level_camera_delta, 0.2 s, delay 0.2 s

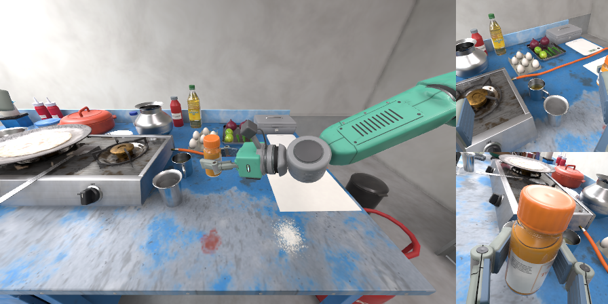R -44 216 317, -91 21 34, 35 0 94, 38. L -327 55 217, 41 25 88, 91 -14 -39, 116. Base. Head -15 32. Camera 1246, 0 53 85, 100 0 0

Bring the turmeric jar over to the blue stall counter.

R505560524500523501491 L567532540470502515442 B500500500 E501500
